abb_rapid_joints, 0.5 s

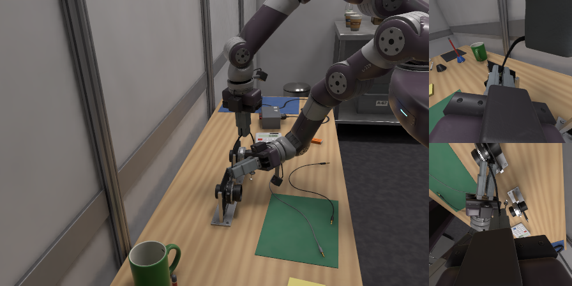R joints -21 60 -5 79 -6 49 -43, 526 -31 205, -3 -9 -100, 93 -38 1, 3. L joints -42 82 39 32 88 -83 -47, 545 47 117, 73 68 -10, 62 -72 -33, 12. Torso joints 828. Base. Camera 397 925 632, 20 -88 -43, -98 -20 -5
T_ROB_R: MoveAbsJ [-20.8,59.6,-4.5,79.5,-5.9,49.1,-43.0], vmax, fine, tool0;
T_ROB_R: g_MoveTo 2.8;
T_ROB_L: MoveAbsJ [-42.4,81.6,38.7,32.0,88.3,-82.7,-46.8], vmax, fine, tool0;
T_ROB_L: g_MoveTo 11.6;
Set_torso [827.9];
Set_base [0.0,0.0,0.0];

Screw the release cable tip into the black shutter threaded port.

T_ROB_R: g_MoveTo 0.0;
T_ROB_L: MoveAbsJ [-42.3,81.6,38.7,32.0,88.2,-82.6,-46.9], vmax, fine, tool0;
T_ROB_L: g_MoveTo 0.0;
Set_base [0.1,-0.1,0.0];
